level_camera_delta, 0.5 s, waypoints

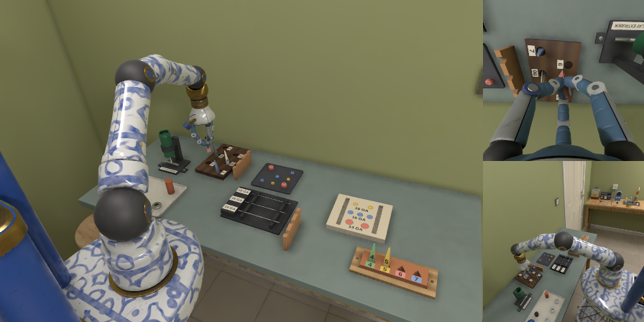R -192 654 1116, 0 100 0, -54 0 84, 0, tips 0 -6 146, 8 4 146, -8 5 146. Base. Camera 1589, -5 56 83, 100 10 0

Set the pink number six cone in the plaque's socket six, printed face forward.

R635485360499531500499t500507496i490495494m510494494 B500500500
